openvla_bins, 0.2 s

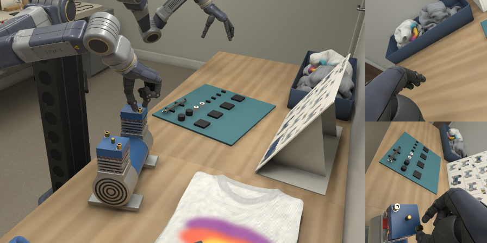R -109 -43 948, -5 87 49, 70 -32 64, 6, tips 15 31 124, 16 62 125, 6 43 74, -10 40 66, -21 39 59. L 149 -370 1606, -5 87 49, -99 -11 11, 96, tips 15 12 123, 21 -106 124, 4 -106 125, -13 -107 122, -28 -104 102. Base. Camera 1425, 5 -87 -49

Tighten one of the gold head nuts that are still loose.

128 132 130 128 128 128 17 128 128 128 128 128 128 128 128 128 128 128 128 128 128 128 128 128 128 128 128 128 255 128 128 128 128 128 128 128 128 128 128 128 128 128 128 128 128 128 128
